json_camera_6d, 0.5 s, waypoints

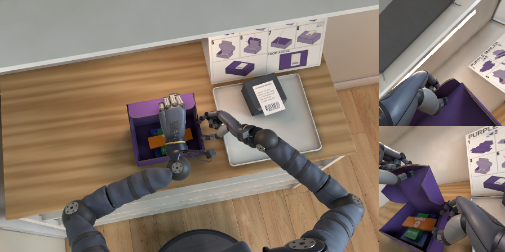R 46 11 1301, -81 34 47, -22 -93 29, 23, tips 20 21 124, 17 75 125, 6 44 72, -10 41 64, -21 40 58. L -46 -88 1184, -17 -69 71, -5 72 69, 0, tips 15 -35 122, 18 -48 120, 7 -45 66, -11 -43 60, -21 -40 53. Base. Camera 2115, 1 -32 -95
{"right": {"position": [0.046, 0.011, 1.301], "rotation": [-0.539, -0.130, -0.832, -0.219, -0.933, 0.287], "gripper": 0.023, "thumb": [0.020, 0.021, 0.124], "index": [0.017, 0.075, 0.125], "middle": [0.006, 0.044, 0.072], "ring": [-0.010, 0.041, 0.064], "little": [-0.021, 0.040, 0.058]}, "left": {"position": [-0.046, -0.088, 1.184], "rotation": [0.983, -0.084, 0.162, -0.051, 0.722, 0.690], "gripper": 0.000, "thumb": [0.015, -0.035, 0.122], "index": [0.018, -0.048, 0.120], "middle": [0.007, -0.045, 0.066], "ring": [-0.011, -0.043, 0.060], "little": [-0.021, -0.040, 0.053]}, "base": [0.000, 0.000, 0.000]}

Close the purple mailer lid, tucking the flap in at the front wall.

{"right": {"position": [0.045, 0.017, 1.313], "rotation": [-0.555, -0.143, -0.819, -0.224, -0.923, 0.313], "gripper": 0.027, "thumb": [0.015, 0.017, 0.124], "index": [0.015, 0.077, 0.125], "middle": [0.006, 0.044, 0.072], "ring": [-0.010, 0.041, 0.064], "little": [-0.021, 0.040, 0.058]}, "left": {"position": [-0.048, -0.086, 1.191], "rotation": [0.974, -0.123, 0.191, -0.122, 0.426, 0.896], "gripper": 0.000, "thumb": [0.018, -0.064, 0.112], "index": [0.021, -0.028, 0.110], "middle": [0.007, -0.045, 0.063], "ring": [-0.010, -0.044, 0.057], "little": [-0.021, -0.041, 0.052]}, "base": [0.000, 0.000, 0.000]}
